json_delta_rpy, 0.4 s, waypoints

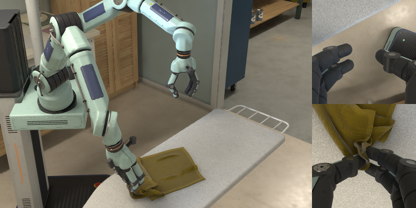R 390 -687 956, 27 11 -96, 68 -72 11, 0, tips 0 -8 177, 15 12 179, -15 11 178. L 621 -155 1026, 0 0 -100, -92 -38 0, 39, tips 0 31 177, 15 -30 178, -15 -30 178. Camera 419 -1880 1950, 4 87 -49, 100 -5 0

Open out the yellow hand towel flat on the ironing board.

{"right": {"position": {"x": -3.3, "y": -5.5, "z": -14.4}, "rotation": {"roll": -0.1, "pitch": -0.2, "yaw": 0.7}, "thumb": {"thumb_x": 0.0, "thumb_y": 12.6, "thumb_z": -5.7}, "index": {"index_x": 0.0, "index_y": -9.8, "index_z": -3.8}, "middle": {"middle_x": 0.0, "middle_y": -10.5, "middle_z": -3.8}}, "left": {"position": {"x": 0.0, "y": 0.3, "z": 0.0}, "thumb": {"thumb_x": 0.0, "thumb_y": 0.4, "thumb_z": 0.2}, "index": {"index_x": 0.0, "index_y": -0.4, "index_z": 0.1}, "middle": {"middle_x": 0.0, "middle_y": -0.5, "middle_z": 0.3}}}
